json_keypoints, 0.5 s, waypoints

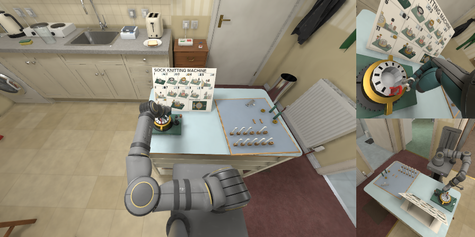R 437 238 123, 2 0 -100, 79 -62 2, 1, tips 13 30 104, 13 50 106, 5 38 53. Base. Camera 12 161 698, 58 1 -81, 2 -100 0
{"arm": {"points": [433.8, 238.1, 243.0, 428.4, 244.2, 122.8, 444.9, 231.3, 123.2], "thumb": [12.6, 30.2, 103.7], "index": [13.3, 50.2, 105.6], "middle": [5.2, 37.5, 52.7]}, "base": [0.0, 0.0, 0.000]}

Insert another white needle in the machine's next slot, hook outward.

{"arm": {"points": [452.3, 188.1, 270.1, 445.8, 194.9, 150.0, 464.7, 181.8, 150.4], "thumb": [13.3, 28.0, 104.6], "index": [13.3, 49.9, 105.7], "middle": [5.2, 37.0, 55.7]}, "base": [0.0, 0.2, 0.000]}
